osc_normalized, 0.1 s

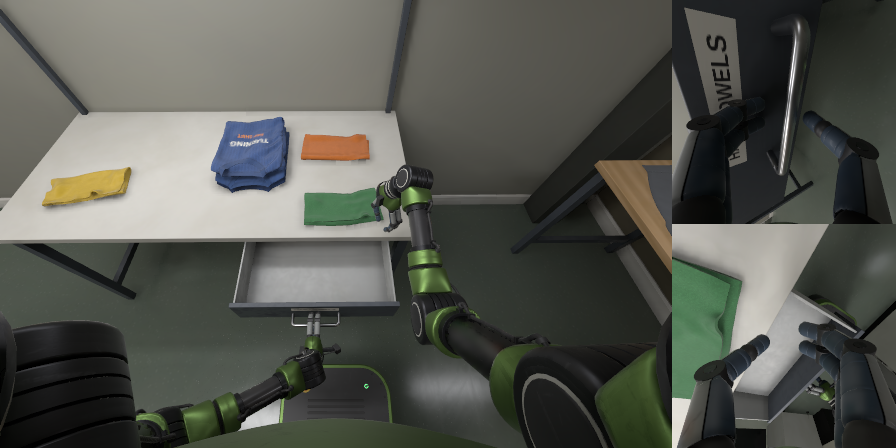R 604 -160 890, -17 1 -98, -80 -59 14, 32, tips 0 -25 145, 12 24 146, -12 24 146. L 327 71 685, 87 1 -50, -50 -1 -87, 41, tips 0 30 146, 12 -29 147, -12 -28 146. Base. Head 0 57. Camera 102 0 1663, 54 0 -84, 0 -100 0

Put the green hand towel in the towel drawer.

[0.000, 0.000, 0.000, 0.000, 0.000, 0.000, 0.50, 0.000, 0.000, 0.000, 0.000, 0.000, 0.000, 0.000, 0.000, 0.000, -0.006, 0.000, 0.000, 0.000, 0.000, 0.000, 0.34, 0.000, 0.000, 0.000, 0.000, 0.000, 0.000, 0.000, 0.000, 0.000, 0.000, 0.000, 0.000, 0.000, 0.000]
